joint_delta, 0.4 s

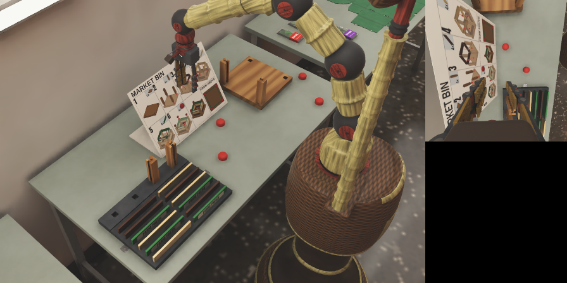R joints -1 19 22 82 0 57 100, 656 5 1098, 0 -1 -100, -99 16 0, 50. Torso joints 286. Base. Camera -118 1140 2306, 34 -57 -75, -86 -50 0

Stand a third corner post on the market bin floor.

R402507505498506490594500
